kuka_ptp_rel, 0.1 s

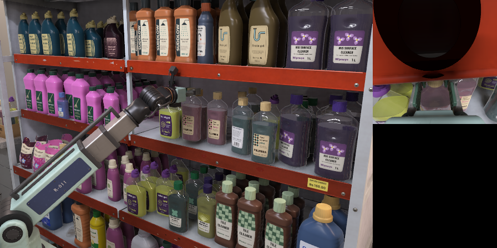R joints 30 127 69 69 39 -44 -30, 693 -250 1315, 100 -6 0, -6 -100 0, 32. Torso joints 467. Base. Camera -413 -1030 1530, 78 57 -25, 59 -81 0

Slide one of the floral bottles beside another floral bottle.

PTP_REL {A1 -0.40, A2 -0.30, A3 -1.1, A4 -1.1, A5 -0.65, A6 0.56, A7 0.35}
GRIP(1.3)
